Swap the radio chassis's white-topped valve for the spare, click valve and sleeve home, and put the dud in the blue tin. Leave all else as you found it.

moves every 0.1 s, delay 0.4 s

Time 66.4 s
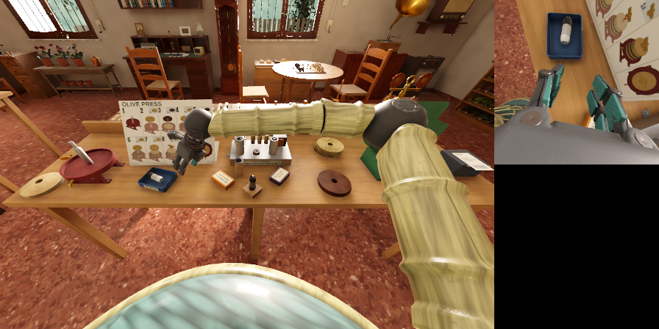C543 R442610371457588520553506585052e583550340

R563497491492507485500
R562499492493506486500
R559503492494505489500
R552506494495504492500
R538510496497502495500
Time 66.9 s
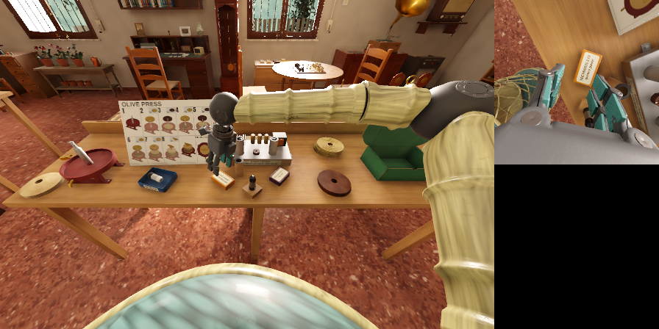C543 R480606366487599506566504575052e603536330

R522512497
R510508499
hold
hold
hold
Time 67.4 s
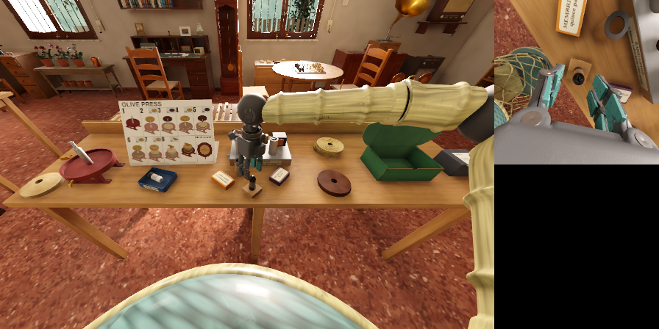C543 R503610363499600500571501571052e616535322

R500510500
R500520501
R500526501
R499527500
R499524499
